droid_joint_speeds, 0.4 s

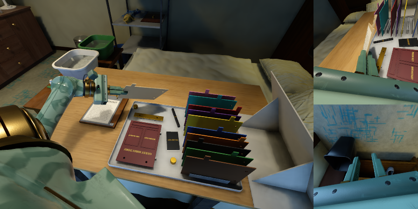R joints -21 19 -15 47 129 28 -72, 23 -442 456, 10 -41 -91, 79 59 -18, 30. L joints -14 32 44 110 117 -79 116, 410 452 958, 80 -47 -37, -60 -64 -48, 2. Torso joints 323. Base. Head 39 46. Camera 134 51 1360, 54 44 -72, 63 -78 0

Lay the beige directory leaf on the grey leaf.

[0.00, 0.00, 0.00, 0.00, 0.00, 0.00, 0.00, 0.73, -0.17, -0.56, 0.29, 0.58, -1.03, 0.34, -0.32, 1.00, 0.000, 0.000, 0.000, 0.000, 0.00, 0.00]
